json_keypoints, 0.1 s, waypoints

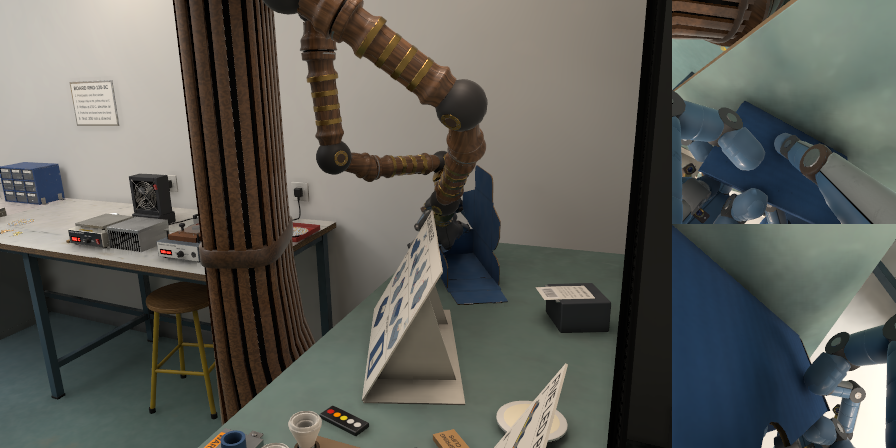R 425 256 41, -2 71 -70, -34 65 68, 15, tips 0 0 178, 34 0 132, 0 35 132, -34 0 133. L 455 298 41, 0 -57 -82, 16 81 -56, 15, tips 0 0 179, 34 0 132, 0 -35 132, -97 3 180. Base. Camera 308 -1533 629, -11 96 -27, 99 10 -5
{"right": {"points": [428.1, 170.1, 124.9, 431.1, 244.4, 29.1, 419.2, 267.2, 52.7], "thumb": [0.0, 0.1, 178.4], "index": [34.4, 0.4, 131.7], "middle": [-0.1, 34.6, 132.2], "ring": [-34.4, 0.4, 132.5]}, "left": {"points": [454.9, 366.0, 139.5, 458.3, 312.5, 30.7, 452.5, 283.8, 50.4], "thumb": [0.0, 0.2, 179.0], "index": [34.3, -0.2, 132.5], "middle": [0.0, -34.7, 132.0], "ring": [-96.6, 3.1, 180.0]}, "base": [0.0, 0.0, 0.000]}

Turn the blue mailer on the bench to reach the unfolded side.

{"right": {"points": [433.8, 170.7, 122.9, 437.1, 245.0, 27.1, 425.2, 267.8, 50.7], "thumb": [0.0, 0.1, 179.4], "index": [31.7, -0.1, 130.9], "middle": [0.2, 33.9, 132.2], "ring": [-34.3, 0.3, 133.3]}, "left": {"points": [454.0, 365.5, 139.0, 457.0, 311.9, 30.2, 451.1, 283.5, 49.7], "thumb": [0.0, -0.4, 178.4], "index": [33.3, 0.0, 133.5], "middle": [0.1, -34.8, 132.7], "ring": [-98.3, -7.1, 177.2]}, "base": [0.1, 0.2, 0.001]}
